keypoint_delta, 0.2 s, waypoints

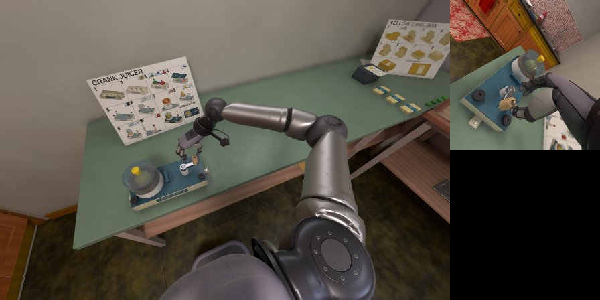R -123 489 321, -7 100 0, -93 -6 -36, 33, tips 13 16 104, 20 61 106, 6 61 105, -9 35 51. Base. Head -22 55. Camera 632, 0 82 57, 100 0 0

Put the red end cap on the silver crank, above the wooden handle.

R460517528505498496511502504t499502500i500500500m500501500r501499503 E500500
